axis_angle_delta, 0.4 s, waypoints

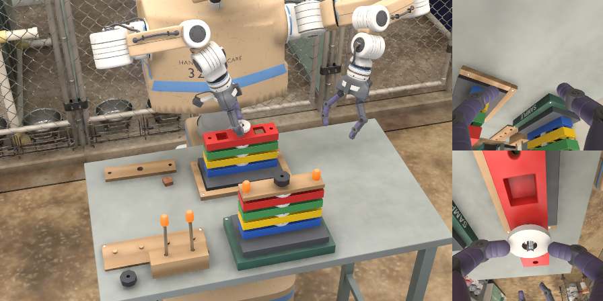R 321 3 1029, 4 35 -94, -98 18 3, 40, tips 0 -27 130, 0 30 131. L 346 275 995, 24 -33 -91, 82 58 0, 70, tips 0 44 146, 0 -43 147. Base. Camera 1748 -357 2168, -75 17 -64, 22 97 -1

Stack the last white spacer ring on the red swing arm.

right position: 0.0 0.0 -1.8; rotation: 0.05 -0.55 -0.83 0.1; gripper: 2.5; thumb: 0.0 0.8 -0.3; index: 0.0 -1.5 -0.6
left position: 0.0 0.0 0.0; gripper: 6.9; thumb: 0.0 -0.1 0.1; index: 0.0 0.0 0.1
base: 0.0 0.0 0.0
